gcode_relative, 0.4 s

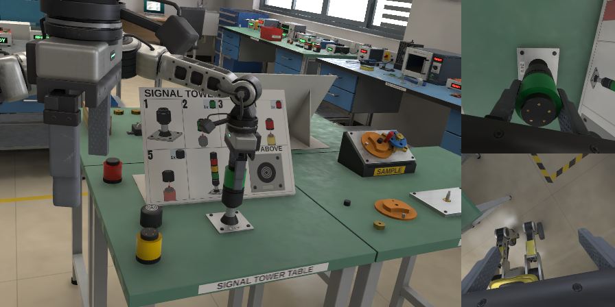R 366 -244 361, 0 0 -100, 0 -100 0, 110. L 570 313 116, 0 0 -100, -16 99 0, 49. Base. Camera 467 -657 539, 8 93 -35, 99 -5 11

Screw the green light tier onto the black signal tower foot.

T2 G91 G1 X-0.1 Y-0.1 Z-0.4 A0.0 B0.0 C-43.9 S43.9
